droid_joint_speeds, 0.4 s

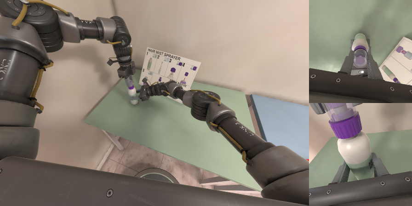R joints 71 -11 -98 35 -18 38 60, 608 231 72, -5 93 -37, 100 6 0, 50. L joints 113 20 -123 80 -70 26 -134, 609 229 185, 0 0 -100, 98 -21 0, 31. Torso joints 668. Base. Camera 125 10 600, 63 9 -77, 13 -99 0

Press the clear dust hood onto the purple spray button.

[0.00, -0.01, -0.01, -0.03, 0.00, 0.02, 0.00, 0.63, -0.01, 0.00, 0.00, 0.00, 0.01, -0.01, 0.00, 1.00, -0.001, 0.000, 0.000, 0.000]
